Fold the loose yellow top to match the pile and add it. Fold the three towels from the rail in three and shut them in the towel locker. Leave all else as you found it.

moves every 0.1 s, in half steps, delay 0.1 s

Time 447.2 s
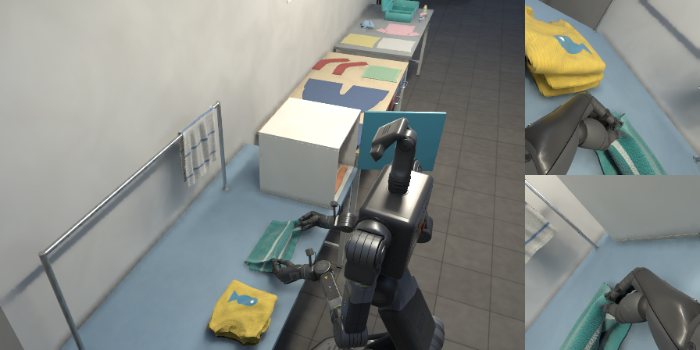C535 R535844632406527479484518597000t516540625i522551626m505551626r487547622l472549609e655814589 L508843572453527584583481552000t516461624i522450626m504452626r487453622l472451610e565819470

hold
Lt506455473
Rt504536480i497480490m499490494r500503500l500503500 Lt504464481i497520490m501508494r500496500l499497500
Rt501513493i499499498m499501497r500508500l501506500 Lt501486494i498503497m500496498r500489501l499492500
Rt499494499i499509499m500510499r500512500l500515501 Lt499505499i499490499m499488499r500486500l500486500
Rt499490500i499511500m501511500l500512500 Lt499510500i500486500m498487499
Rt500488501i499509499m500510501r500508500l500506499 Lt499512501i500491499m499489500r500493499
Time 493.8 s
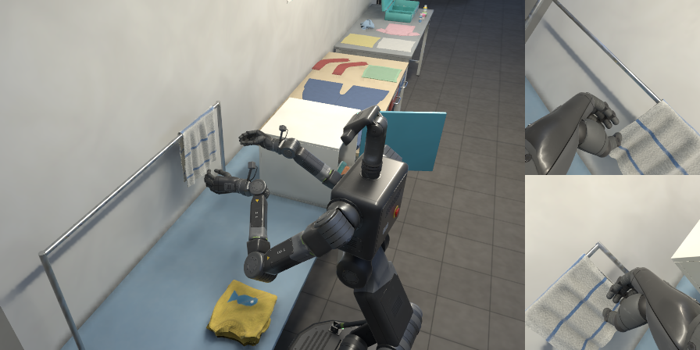C535 R473760680402508479479492597017t515531624i521563625m504563625r488564621l473566609e587802643 L445760619451508587587508549014t515467623i521439625m504437625r487436621l472434609e494794521

R463470545493502504500 L463472542508498500500
R466474545493502504500 L465474544507498498500m499500500
R469478542493502504500 L469480542507498498500
R474486539494502503500e475466518 L473484538507500498500
R480488530496502504500e482472516 L480492530507500498500
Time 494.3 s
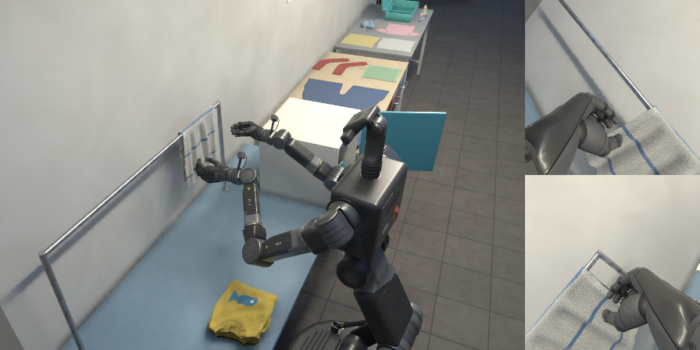C535 R463754691402502480480498598018t515530625i521564625m504563625r488564621l473566609e577793648 L435754630449502586586502551018t515470625i521437625m504437625r487436621l472434609e493788533

R487492523497502503500 L488494522
R495496511 L495498509
L499494501
hold
hold
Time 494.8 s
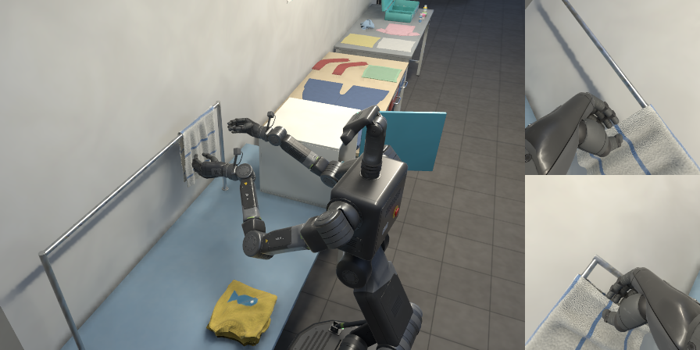C535 R460753697402500481481500598018t515530625i521564625m504563625r488564621l473566609e575789650 L432753635449500586586500551018t515470625i521437625m504437625r487436621l472434609e493785537

hold
hold
R493498502 L493498502
R483496506 L485496505
R472494512 L472494509e491478513
R464494515 L465494514e489474514
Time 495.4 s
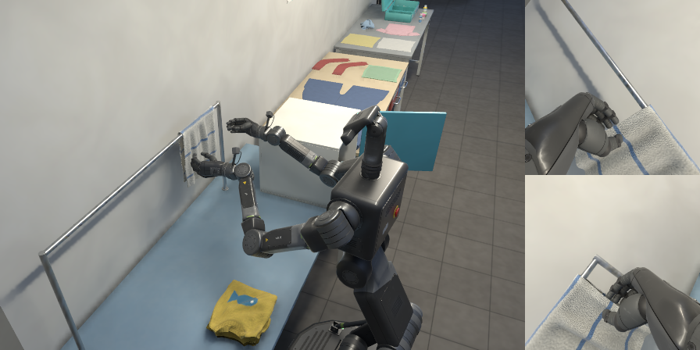C535 R458753698402500481481500598018t515530625i521564625m504563625r488564621l473566609e574788650 L430753636449500586586500551018t515470625i521437625m504437625r487436621l472434609e493785538

R461496518499500499500 L461492515e489470520
R462496517 L462494517e494472521
R465496514 L465494514e495474520
R469496509 L471496514e496476521
R473498508 L475496509e496478519
